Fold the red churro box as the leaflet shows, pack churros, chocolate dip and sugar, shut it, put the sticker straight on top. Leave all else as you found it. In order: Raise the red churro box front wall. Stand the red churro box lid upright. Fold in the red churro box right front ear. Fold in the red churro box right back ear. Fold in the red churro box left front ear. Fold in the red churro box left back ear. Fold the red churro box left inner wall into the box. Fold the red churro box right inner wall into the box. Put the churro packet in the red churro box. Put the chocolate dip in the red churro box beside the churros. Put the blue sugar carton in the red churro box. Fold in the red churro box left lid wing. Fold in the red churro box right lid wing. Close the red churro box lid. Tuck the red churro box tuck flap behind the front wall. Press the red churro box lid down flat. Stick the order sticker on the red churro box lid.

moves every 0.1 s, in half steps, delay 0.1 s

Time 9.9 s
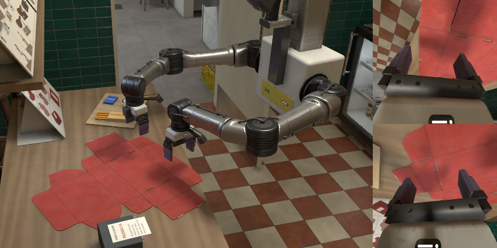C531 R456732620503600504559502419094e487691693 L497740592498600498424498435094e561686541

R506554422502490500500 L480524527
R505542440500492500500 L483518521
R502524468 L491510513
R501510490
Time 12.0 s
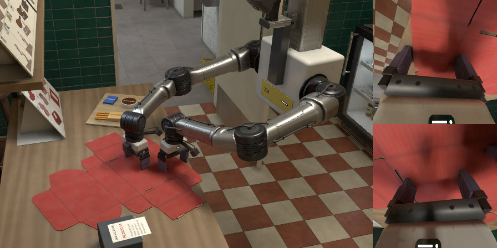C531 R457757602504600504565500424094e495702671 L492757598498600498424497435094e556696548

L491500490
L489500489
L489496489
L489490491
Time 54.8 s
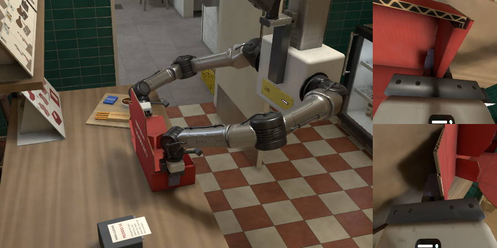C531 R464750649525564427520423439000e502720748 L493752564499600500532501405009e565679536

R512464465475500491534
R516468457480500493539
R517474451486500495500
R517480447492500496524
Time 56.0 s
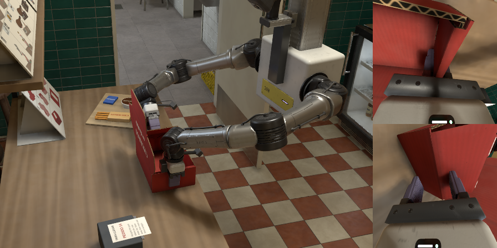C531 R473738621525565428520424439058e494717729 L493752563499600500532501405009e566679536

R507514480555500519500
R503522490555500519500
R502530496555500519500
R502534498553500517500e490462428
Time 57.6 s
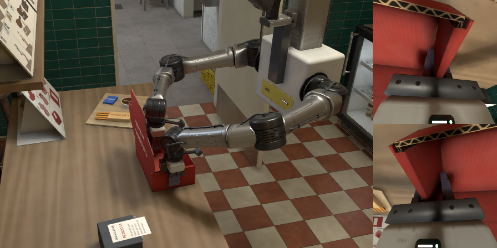C531 R474751620497600507533507406023e488700698 L493752565499600500533500405009e565679537

R497506510508502502490
R497506510508500502490
R498506508510500501491
R500506506510500501493
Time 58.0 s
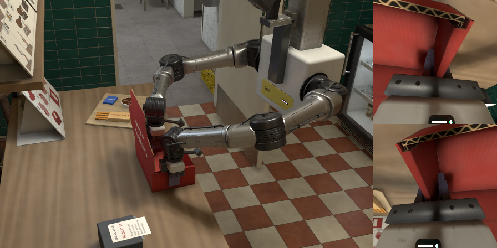C531 R473750621498600506532506406015e487700699 L493752564499600500533500405009e565679537

R500506504508500502494
R500506504506500502494
R500506504508500502494
R500508502502502500497
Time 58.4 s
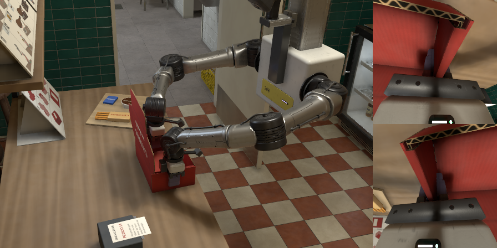C531 R473750621498600506532507406011e487700699 L493752564499600500533500405009e565679537

R502512500492502496500
R502520500492500496500
R502530500498500498500
R502532500
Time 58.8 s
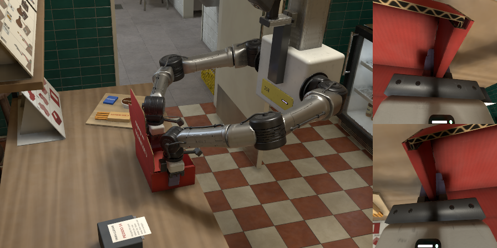C531 R473751621500600499532499405009e488701701 L493752564500600499532499405009e565678537

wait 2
R504520502
R504520502500500500496
R504520502500500500508
hold
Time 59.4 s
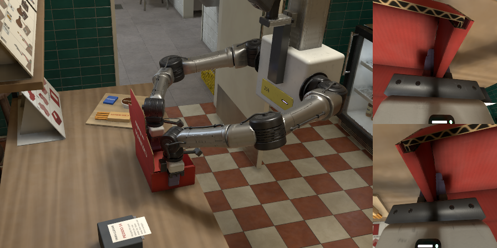C531 R473752621500600500532500405009e488702701 L493752564500600500532500405009e565679537

hold
R502514502500500500521 L502500502500500500521
R502506502 L502498502
R500500502 L502498504500498500500
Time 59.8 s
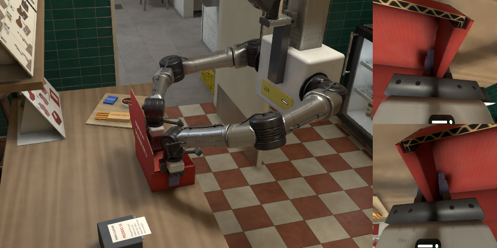C531 R473752621500600500532500405023e488702701 L493752564500600499532499405009e565679537

R500488502500498498500e498488502 L502494504502498500500
R500450502e494468502 L504470502
R498412502500498500540e492452504 L504442496504500502525e515464489
R496400508500494500540 L504414494506500504500e523454485
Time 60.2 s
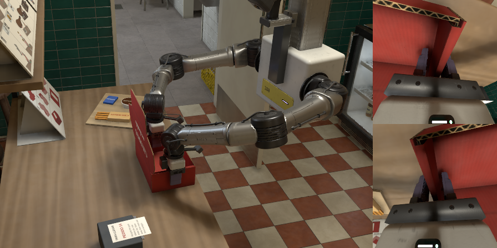C531 R473746621500600500533500406034e487699701 L493748565500600500533500406034e566677536

R497414518500484500540 L507402490508504504500e529450482
R494446536500464500538 L509420489509526510500
R489476553500448500500 L507446488509548518500
R479498559500440500500 L509462485509558520500
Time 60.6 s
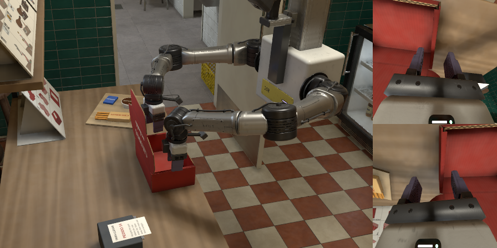C531 R472730627500600500550500414070e486690706 L495730562494600506521508402046e572668532

R471504556500438500500 L509464481507560520500
R461508550502438500500 L509462479507560522500
R455510547502440500500 L509462479509560522500e539506474
R452512545500440500500 L511462481509560522500e533504478
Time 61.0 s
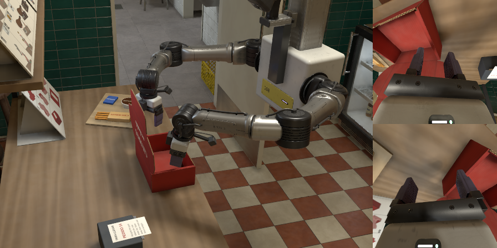C531 R465731638500600500583500444086e486690716 L496722559484597517476513404046e580669526

R454512545500438500500 L511462483507562522500
R453512547500438500500 L511462481507562522500
R453512547500438500500e503494526 L511462481507560522500
R453512547500438500500 L509462481509560522500
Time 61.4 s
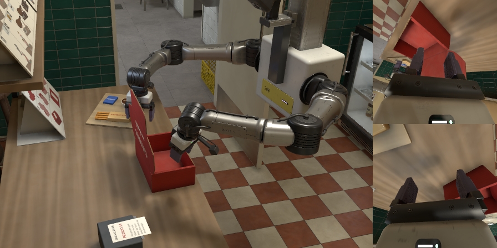C531 R455734648500600500599500486086e487691722 L499713555480593531434511425046e587671521

R452512545500438500500 L505464482509560522500
R452514545500440500500 L495468480507556520500
R452512545500438502500 L479468479505548518500
R453510547500438502500 L440476475505528510500e442496535
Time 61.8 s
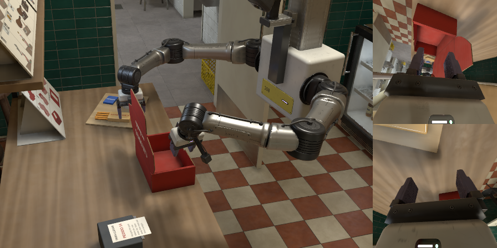C531 R444737658500600500593500536086e488691727 L498705550483587546407501463046e587675521

R451510547500438502500 L410486471502510504500e411492557
R451510547500438500500 L408492475e408492567
R452512545500438500500 L427498482e422494565
R454514545500440500500 L459500490
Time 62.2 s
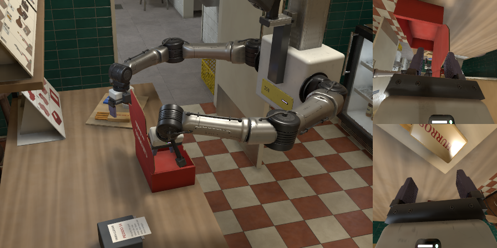C531 R435739667500600500572500569086e488691729 L482703545484586548405500468046e573674530

R454512545500440502500 L486500495
R454512545500438502500
R454512545500438500500
R460510538500448500500
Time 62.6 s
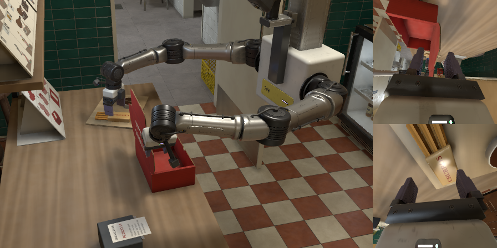C531 R425741677500600500535500594086e488692729 L479703544483586548406500467046e567673536

R470508528500460502500
R485504515500478502500
R494502506
Re500494500
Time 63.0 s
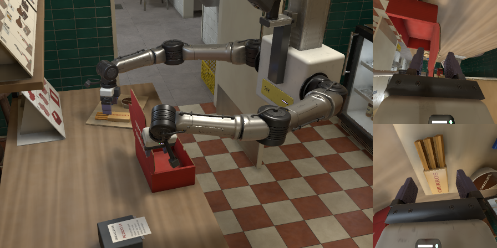C531 R420743682500600500511500599086e488693727 L479703544483586548406500467046e567673536

R500500500
hold
R504504500
R516518501
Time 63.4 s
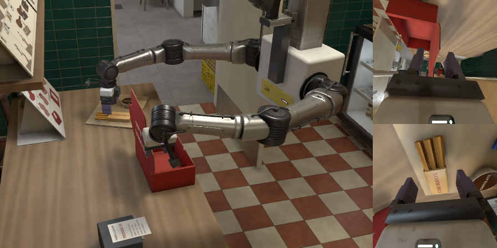C531 R420743682500600500511500599086e488692727 L479703544483586547406500467046e567673536

R526536501
R520548501
R508548500500500500466
R500534500
